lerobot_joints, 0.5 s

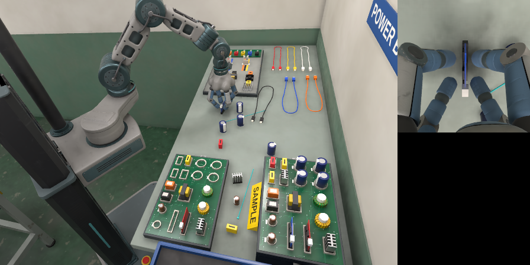R joints -31 62 36 101 0 44 81, 550 -122 840, 0 0 -100, -37 -93 0, 35, tips 0 -27 157, 27 0 158, 0 26 158, -27 0 157. Torso joints 580. Base. Camera -80 -801 1531, 42 60 -68, 75 -65 -12
{"j1.pos": -31.3, "j2.pos": 62.0, "j3.pos": 35.7, "j4.pos": 100.6, "j5.pos": 0.1, "j6.pos": 43.8, "j7.pos": 80.8, "grip.pos": 22, "thumb_x.pos": 0.0, "thumb_y.pos": -27.1, "thumb_z.pos": 157.5, "index_x.pos": 27.1, "index_y.pos": 0.0, "index_z.pos": 157.6, "middle_x.pos": 0.0, "middle_y.pos": 26.5, "middle_z.pos": 157.8, "ring_x.pos": -26.9, "ring_y.pos": 0.0, "ring_z.pos": 157.1, "t1.pos": 580.2, "forward.pos": 0.0, "left.pos": 0.0, "turn_left.pos": 0.0}

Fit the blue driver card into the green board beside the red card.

{"j1.pos": -31.3, "j2.pos": 62.0, "j3.pos": 35.6, "j4.pos": 100.6, "j5.pos": 0.1, "j6.pos": 43.8, "j7.pos": 80.8, "grip.pos": 9, "thumb_x.pos": 0.0, "thumb_y.pos": -17.3, "thumb_z.pos": 157.5, "index_x.pos": 18.0, "index_y.pos": 0.0, "index_z.pos": 157.7, "middle_x.pos": 0.0, "middle_y.pos": 15.2, "middle_z.pos": 157.8, "ring_x.pos": -17.2, "ring_y.pos": 0.0, "ring_z.pos": 157.9, "t1.pos": 580.2, "forward.pos": 0.0, "left.pos": 0.0, "turn_left.pos": 0.0}
